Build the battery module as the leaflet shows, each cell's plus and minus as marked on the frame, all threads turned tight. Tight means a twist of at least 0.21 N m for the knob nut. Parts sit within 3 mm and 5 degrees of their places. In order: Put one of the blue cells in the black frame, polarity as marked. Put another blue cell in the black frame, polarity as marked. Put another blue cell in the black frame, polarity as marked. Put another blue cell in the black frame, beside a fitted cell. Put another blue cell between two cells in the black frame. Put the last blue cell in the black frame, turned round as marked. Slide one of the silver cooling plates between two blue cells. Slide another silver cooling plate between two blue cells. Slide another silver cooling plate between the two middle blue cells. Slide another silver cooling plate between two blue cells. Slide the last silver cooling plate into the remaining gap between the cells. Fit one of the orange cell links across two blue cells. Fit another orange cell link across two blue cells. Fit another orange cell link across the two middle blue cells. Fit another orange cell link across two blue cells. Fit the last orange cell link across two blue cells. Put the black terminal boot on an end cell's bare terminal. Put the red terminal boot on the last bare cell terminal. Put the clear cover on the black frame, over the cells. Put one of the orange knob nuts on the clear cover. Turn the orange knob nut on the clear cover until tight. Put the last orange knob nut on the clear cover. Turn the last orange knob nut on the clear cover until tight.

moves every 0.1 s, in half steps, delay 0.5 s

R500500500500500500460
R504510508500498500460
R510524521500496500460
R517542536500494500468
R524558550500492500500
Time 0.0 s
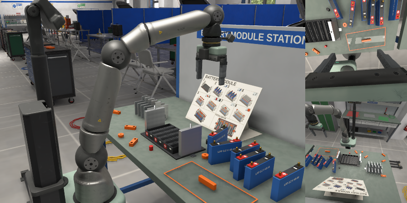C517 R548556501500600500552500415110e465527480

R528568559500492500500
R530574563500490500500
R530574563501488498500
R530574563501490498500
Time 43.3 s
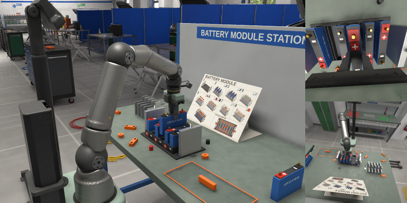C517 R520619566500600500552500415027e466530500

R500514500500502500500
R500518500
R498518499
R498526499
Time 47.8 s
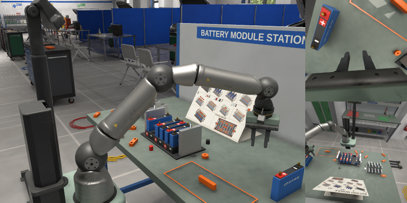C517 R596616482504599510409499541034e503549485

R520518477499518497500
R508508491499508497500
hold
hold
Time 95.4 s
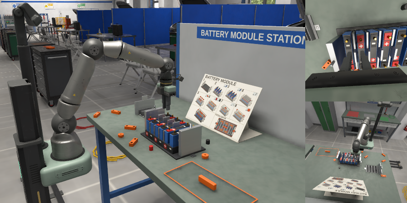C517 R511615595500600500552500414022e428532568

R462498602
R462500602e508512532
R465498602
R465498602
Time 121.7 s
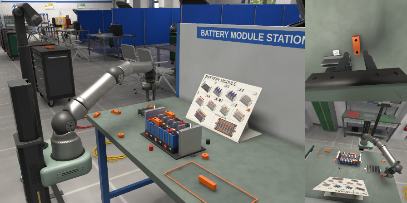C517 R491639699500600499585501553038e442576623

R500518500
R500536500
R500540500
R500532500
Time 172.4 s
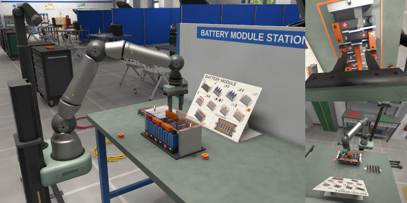C517 R524607563500600500410500457046e434535565

R561524428498524499500
R549550441500520500500
R531578461501512498500
R515592481499506497500
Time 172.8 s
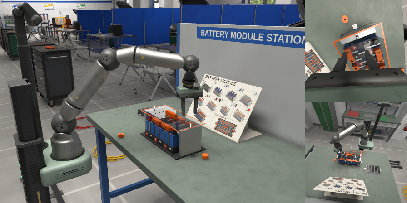C517 R538606545499600500403499477046e449545560

R505596496
R502590501
R500576500500500500500
R500560500e506510494
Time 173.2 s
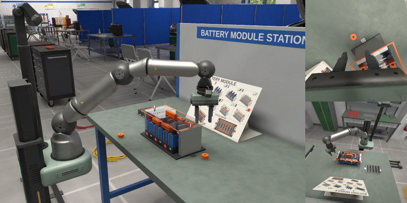C517 R551611530499600500400499495046e464560551

R500544500
R500526500
R501510503
hold
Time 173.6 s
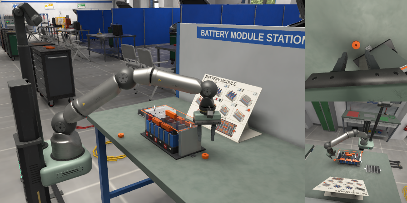C517 R553632528500600500400500497046e466563552

R500500500
hold
R500510500
R500526500
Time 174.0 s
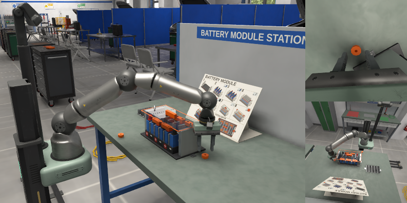C517 R553642527500600500400500498046e467565551

R500536500
R500534500
R500524500
hold
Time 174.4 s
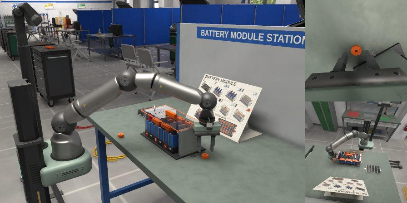C517 R553643528500600500400500497046e467566551

hold
hold
R500500500500500500460
R500500500500500500460
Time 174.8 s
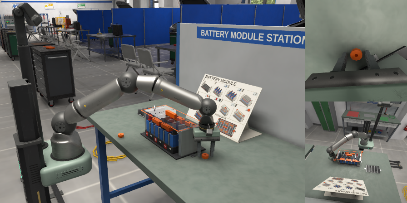C517 R553650527500600500400500497046e469567551

R500500500500500500470
hold
R500488500
R500468500
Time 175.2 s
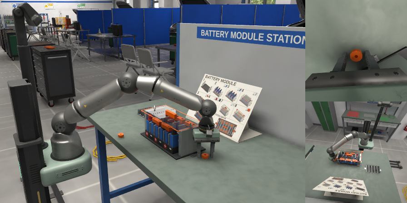C517 R553651528500600500400500497044e469568551

R500446500
R498432499
R497422501500496500500
R496414502500486500500
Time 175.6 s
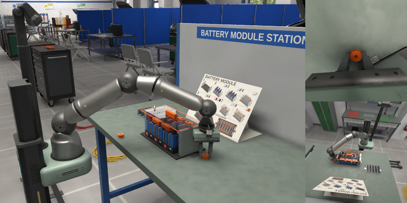C517 R553650528500600500400500497030e469568551

R490410508500466500500
R481414514500440500500
R474426517500422500500
R472442517499414502500
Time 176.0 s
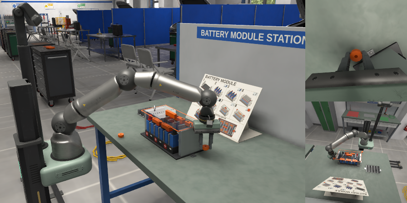C517 R552638527500600500400500497030e467565551

R472456517501412503500
R473466518502412501500
R473470518500412500500
R472474520500412500500
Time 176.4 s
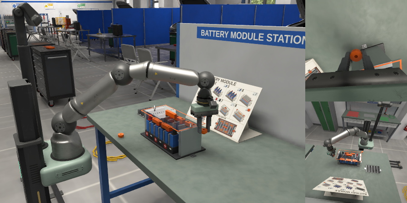C517 R550618530501600500407501463030e462558551

R473484518500416500500
R476496515499424502500
R482508512499444502500
R491522506500470500500
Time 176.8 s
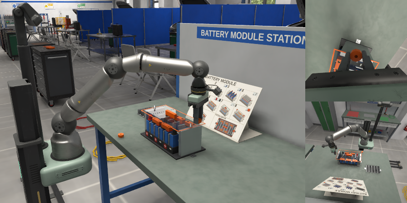C517 R543609534500600500451500413030e455551550

R496522502500488500500
hold
R500502500
hold
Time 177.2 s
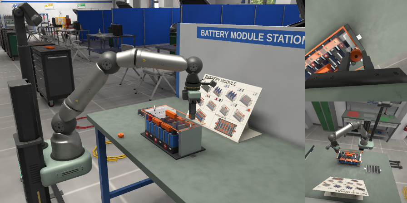C517 R538606538500600500510500401030e449545549

hold
R500506500
R501510498
R501512498
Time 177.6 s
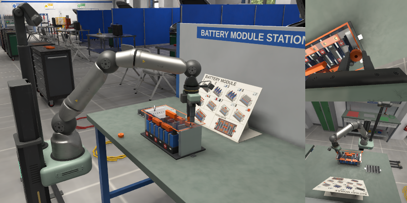C517 R537610538500600500520500402030e447544549

R500512500
R500514500501500498500
R500514500
R500512500
R500510500
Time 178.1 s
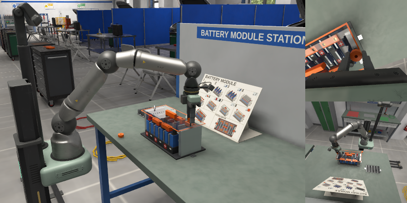C517 R537611538500600500519500402030e448544549

R500506500
hold
hold
R500504500500542500500
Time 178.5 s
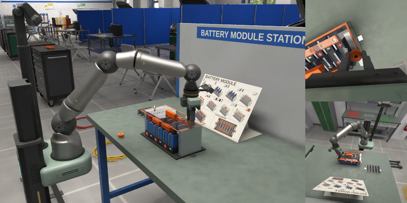C517 R537614538500600500519500402030e448544549

R500504500500584500500
R502504501500596500500
R502504501500598500500
R502504501500600500500
R502504501500600500500
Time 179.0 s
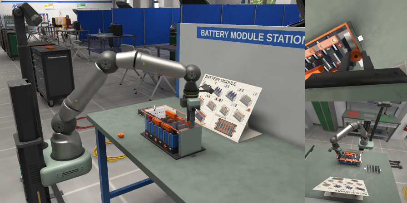C517 R537615538500600500515500401030e448544549

R502504501500598500500
R502504501500598500500
R502504501500598500500
R502504501500600500500
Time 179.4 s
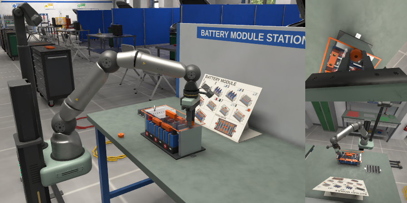C517 R537615538500600500444500417030e448544553

R502504501500600500500
R502504501501598498500
R502504501501598498500
R502504501500598500500
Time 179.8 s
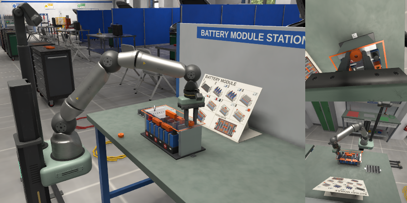C517 R537615538500600500403500477030e449545557

R502504501500598500500e506506513
R502504501500600500500
R500504500500600500500
R500504500500592500500
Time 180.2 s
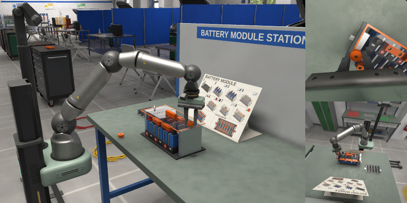C517 R537615538500600500414500551030e450546561

R502504501500556500500
R502504501500520500500
hold
hold
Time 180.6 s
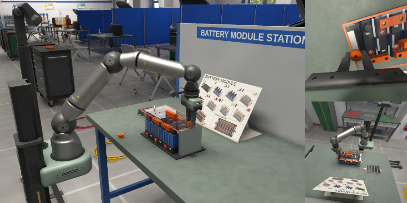C517 R537615538500600500472500596030e451547565

R502504501500500500512
hold
hold
hold
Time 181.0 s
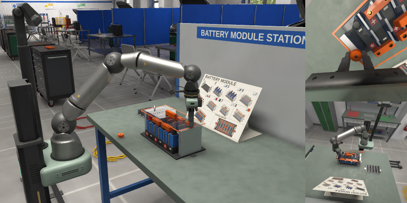C517 R537615538500600500507500600030e452548567

R498500499500492500500
R498498499500454500500
R498496499500416500500
R500496500500400500500
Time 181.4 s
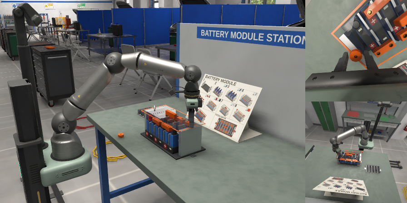C517 R537615538500600500507500600042e452548568

R500500500500396500500
R500500500500396500500
R500500500500396500500
R500500500502398501500
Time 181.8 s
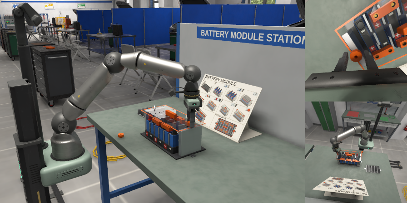C517 R537615538500600500482500598042e452548567

R500500500502398501500
R500500500500396500500
R500500500500396500500
R500500500500396500500
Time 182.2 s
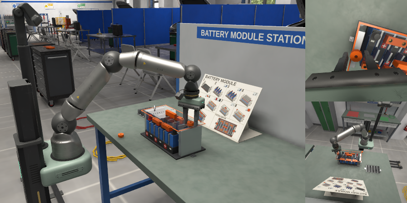C517 R537615538500600500417500556042e450546562

R500500500500396500500
R500500500500396500500
R500500500500398500500
R500500500500398500500
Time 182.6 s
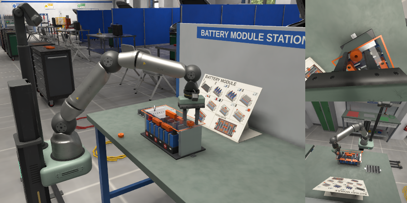C517 R537615538500600500402500479042e449545558

R500500500500396500500
R500500500500396500500
R500500500500396500500
R500500500500396500500
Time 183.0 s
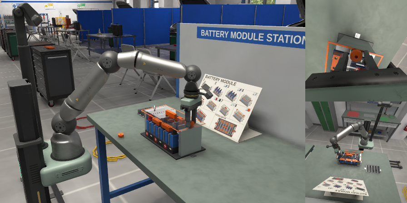C517 R537615538500600500448500415042e449545553

R500500500500398500500
R500500500500398500500
R500500500500396500500
R500500500500396500500e499504473
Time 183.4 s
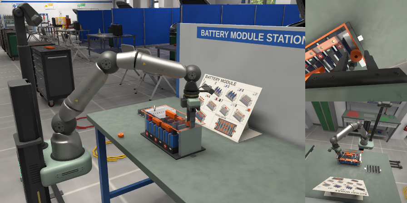C517 R537615538500600500525500403042e448544549

R500500500500396500500
R501500498500396500500
R500500500500398500500
R500502500500396500500
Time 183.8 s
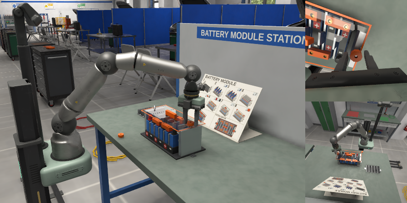C517 R537615538500600500587500451042e448545545

R500502500500404500500
R500500500500442500500
R500498500500480500500
hold
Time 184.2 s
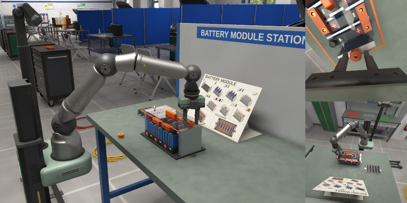C517 R537615538500600500596500529042e447545540

hold
R500500500500502500460
R500500500500502500460
R500500500500500500460
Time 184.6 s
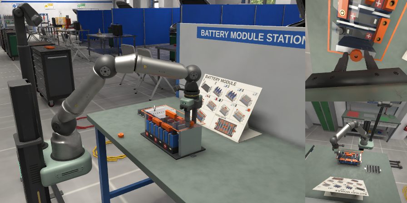C517 R537615538500600500565500576042e447546536

hold
R500500500500508500500
R500500500500544500500
R500500500500584500500
R500500500500600500500
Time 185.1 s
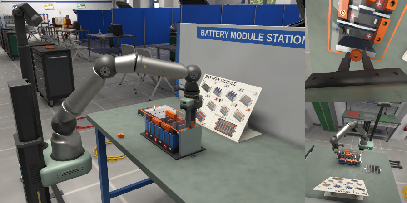C517 R537615538500600500565500576029e447546536

R500500500500604500500
R500500500500604500500
R502500501500604500500
R502500501500604500500
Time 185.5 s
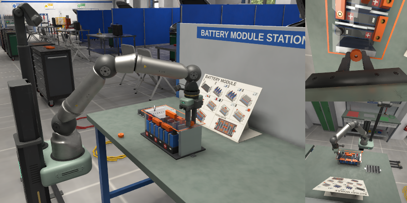C517 R537615538500600500576500565029e447546537

R502500501500604500500
R502500501500604500500
R502500501500602500500
R502500501500602500500
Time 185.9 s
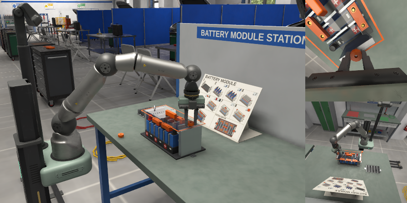C517 R537615538500600500600500492029e447545542

R502500501500604500500
R502500501500604500500
R503500499500604500500
R503500499500604500500
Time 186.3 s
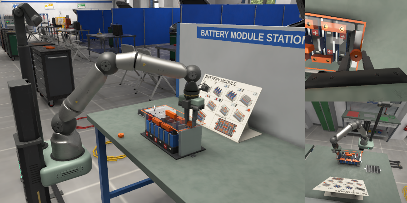C517 R537615538500600500563500422029e448545546

R503500499500604500500
R503500499500604500500
R503500499499604502500e504502512
R501500498500602500500
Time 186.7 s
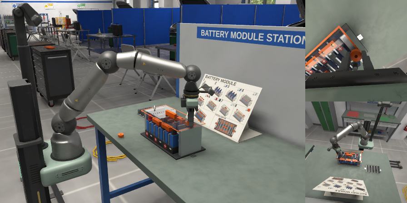C517 R537615538500600500488500401029e448544551

R501500498500604500500
R501500498500604500500
R501500498500604500500
R501500498500604500500
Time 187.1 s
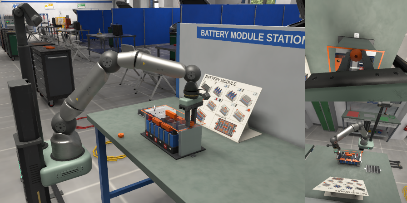C517 R537615538500600500420500440029e449545555

R501500498500604500500
R500500500500604500500
R500500500500604500500
R500500500500604500500
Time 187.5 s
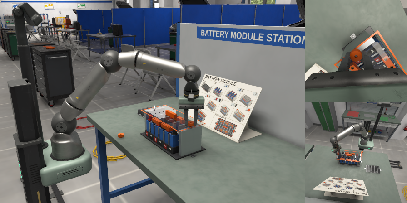C517 R537615538500600500401500516029e450545559

R500500500500596500500
R500500500500558500500
R500500500500520500500
hold
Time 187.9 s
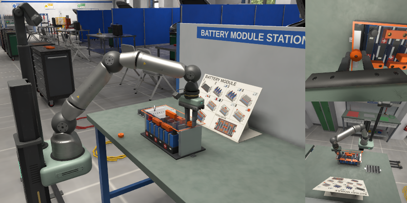C517 R537615538500600500443500583029e451546564

hold
R500500500500498500513
hold
hold
